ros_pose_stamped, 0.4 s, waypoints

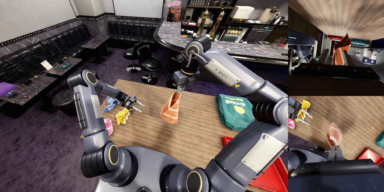R 441 -79 442, 0 1 -100, 55 -84 -1, 3. L 435 139 188, -18 -92 -34, 98 -17 -6, 46. Base. Camera 48 20 819, 63 16 -76, 25 -97 0
right_pose: {position: {x: 0.4408, y: -0.0791, z: 0.4419}, orientation: {x: -0.958, y: -0.287, z: 0.000, w: 0.003}}
right_gripper: {position: 0.0035}
left_pose: {position: {x: 0.4351, y: 0.1390, z: 0.1880}, orientation: {x: 0.614, y: 0.541, z: -0.454, w: 0.353}}
left_gripper: {position: 0.0459}
base: {forward: 0.0000, left: 0.0000, turn_left: 0.000}

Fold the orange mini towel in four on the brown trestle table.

right_pose: {position: {x: 0.4374, y: -0.0794, z: 0.4424}, orientation: {x: -0.941, y: -0.340, z: 0.000, w: 0.003}}
right_gripper: {position: 0.0061}
left_pose: {position: {x: 0.4241, y: 0.1078, z: 0.1885}, orientation: {x: 0.580, y: 0.470, z: -0.525, w: 0.409}}
